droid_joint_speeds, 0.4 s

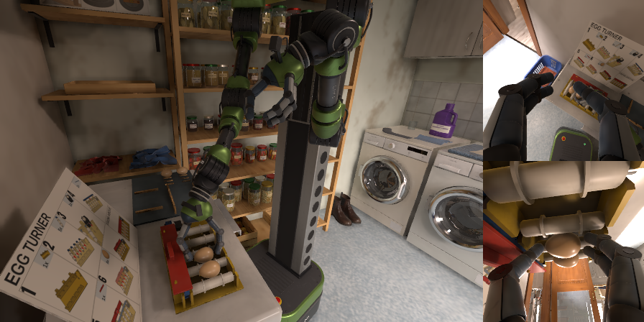R joints -37 31 37 -41 -28 -83, 608 182 904, 16 49 -86, -95 33 1, 61, tips 0 -40 145, 12 38 146, -12 38 147. L joints 23 7 139 51 -104 92, 530 302 1300, 69 12 -71, 18 -98 0, 29, tips 0 24 146, 12 -23 146, -12 -23 147. Torso joints 822. Base. Camera 879 625 1388, -63 -68 -37, -74 67 2

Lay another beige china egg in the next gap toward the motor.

[0.06, -0.39, 1.04, 0.56, -0.55, -0.73, 0.47, 0.000, 0.001, 0.000, 0.000, 0.000, 0.000, 0.000, 0.000, 0.000, 0.00, 0.00, 0.01, 0.00, 0.00, 0.00, 0.77, 0.000, 0.000, 0.000, 0.000, 0.000, 0.000, 0.000, 0.000, 0.000, 0.000, 0.000, 0.000, 0.000]
